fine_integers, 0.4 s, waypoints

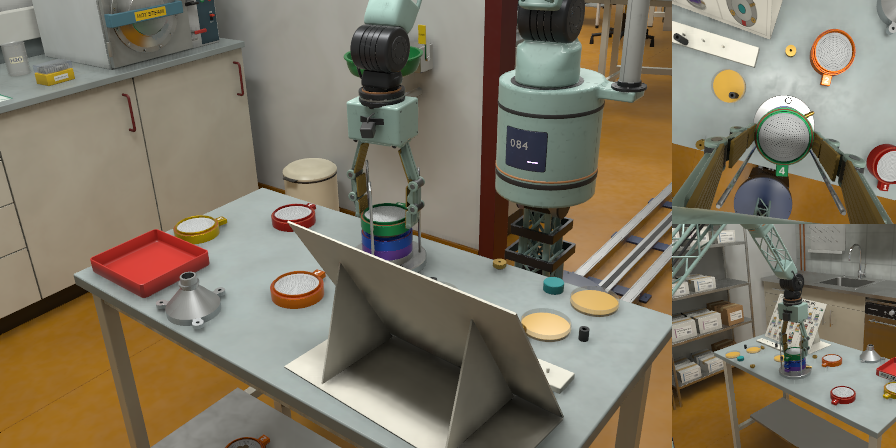R 821 43 121, 0 0 -100, 13 -99 0, 107. Base. Camera 1877 890 756, -66 -62 -44, -66 75 -6
82103,4293,12106,31348,2019,35,10681,0,0,0

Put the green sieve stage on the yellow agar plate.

82075,4276,10977,31349,2016,26,10086,0,0,0
